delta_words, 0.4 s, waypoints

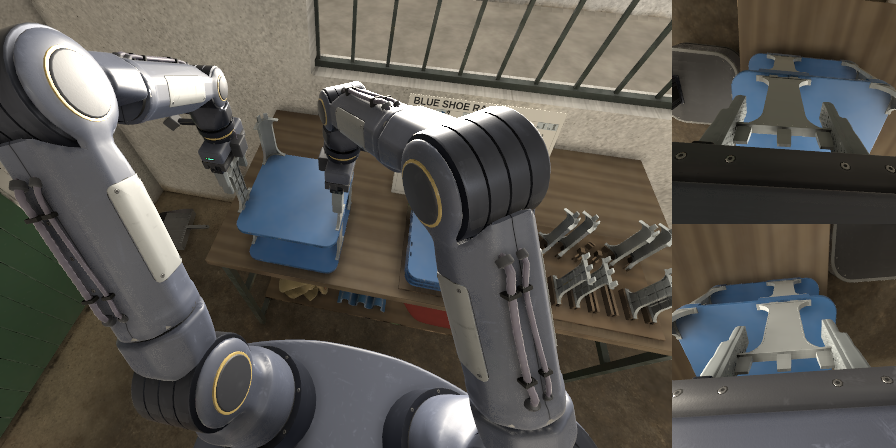R 12 563 446, -1 100 0, -21 0 -98, 74. L -230 561 497, 0 100 0, 20 0 98, 74. Base. Camera 835, 0 84 54, 100 0 0

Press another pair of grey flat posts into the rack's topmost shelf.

R down 12 cw 1 close 10 L down 12 cw 1 close 10 B500500500
